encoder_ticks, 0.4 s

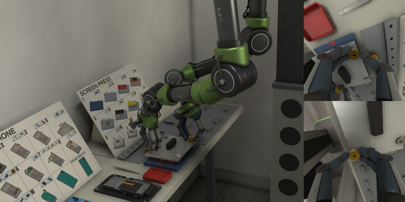R joints -37 -4 80 29 -103 47, 278 -7 865, 0 0 -100, 98 -18 0, 22, tips 0 -20 146, 12 19 147, -12 19 146. L joints -16 -15 90 11 -36 162, 392 119 864, 0 0 -100, 89 -45 0, 21, tips 0 20 146, 12 -17 146, -12 -19 146. Torso joints 843. Base. Camera -354 1346 1599, 47 -80 -36, -87 -48 -8
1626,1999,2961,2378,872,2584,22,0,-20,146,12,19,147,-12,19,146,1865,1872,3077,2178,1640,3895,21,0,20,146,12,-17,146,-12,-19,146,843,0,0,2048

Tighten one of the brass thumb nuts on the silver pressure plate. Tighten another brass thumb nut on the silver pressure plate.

1663,1944,3013,2486,1053,2850,3,0,-10,142,12,12,145,-12,11,145,1948,1905,3049,2474,1440,3333,20,0,20,145,12,-16,146,-12,-14,146,843,0,0,2048
